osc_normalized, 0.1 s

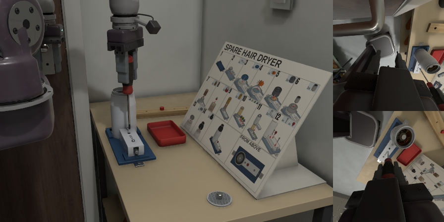R 380 26 208, 1 1 -100, 87 50 1, 30. L 251 267 202, 0 0 -100, 86 -51 0, 43. Base. Camera -19 -718 429, 54 77 -35, 82 -57 0

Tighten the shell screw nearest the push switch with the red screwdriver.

[0.017, 0.056, -0.001, 0.004, -0.004, 0.197, 1.00, 0.000, 0.000, 0.000, 0.000, 0.000, 0.000, 0.08, 0.000, 0.000, 0.000]
